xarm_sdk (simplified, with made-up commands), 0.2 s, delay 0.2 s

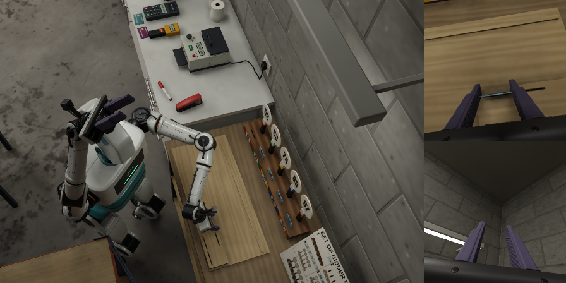R 314 -107 1121, 63 13 77, 21 -98 0, 42. L 523 79 54, 31 33 -89, 73 -68 0, 59. Base. Camera 765 -546 2058, -20 44 -88, 87 48 4
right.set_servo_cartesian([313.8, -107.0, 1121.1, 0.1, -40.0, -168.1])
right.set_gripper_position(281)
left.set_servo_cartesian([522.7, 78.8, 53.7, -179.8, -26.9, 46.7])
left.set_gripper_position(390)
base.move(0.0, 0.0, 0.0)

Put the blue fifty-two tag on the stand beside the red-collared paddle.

right.set_servo_cartesian([313.6, -107.2, 1121.1, 0.1, -40.0, -168.1])
left.set_servo_cartesian([516.2, 132.0, 82.4, -179.8, -26.9, 46.8])
left.set_gripper_position(325)
